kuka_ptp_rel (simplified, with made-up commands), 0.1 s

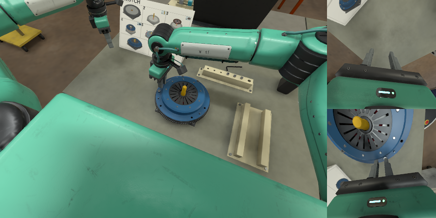R joints 91 -7 -99 87 -89 81 12, 465 187 929, 0 1 -100, -99 15 0, 17. L joints 96 73 -96 97 92 -90 -23, 552 495 990, -1 -1 -100, -73 -68 1, 46. Torso joints 631. Base. Camera 115 30 1403, 44 19 -88, 40 -92 0

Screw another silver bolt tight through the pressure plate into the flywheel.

R: PTP_REL {A1 0.29, A2 2.02, A3 -0.13, A4 0.33, A5 0.26, A6 -0.12, A7 -1.92}
L: PTP_REL {A1 0.12, A2 0.02, A3 0.07, A4 0.01, A5 0.06, A6 -0.17, A7 -0.01}
SET_torso({t1 -1.5})
